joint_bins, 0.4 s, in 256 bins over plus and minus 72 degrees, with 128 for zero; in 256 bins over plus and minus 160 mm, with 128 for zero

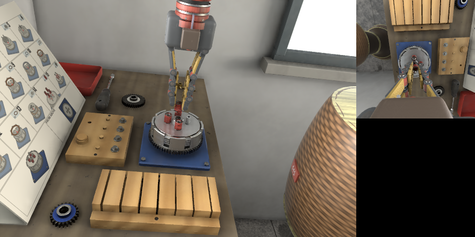R joints -1 10 28 109 0 32 -102, 505 13 959, 1 0 -100, 98 22 1, 14. Torso joints 263. Base. Camera 432 551 1256, 11 -83 -55, -97 -20 12

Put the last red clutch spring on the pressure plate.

129 124 129 133 128 125 127 15 128 128 128 128
